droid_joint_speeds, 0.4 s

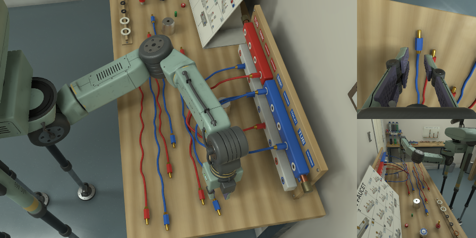R joints -23 101 76 99 -104 -98 3, 669 -248 69, 1 -8 -100, -99 -15 0, 26. Torso joints 585. Base. Camera 516 -519 935, 8 51 -86, 99 -16 0

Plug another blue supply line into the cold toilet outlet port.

[0.02, -0.04, 0.03, 0.02, 0.03, 0.03, 0.03, 0.78, 0.000, 0.000, 0.000, 0.000]
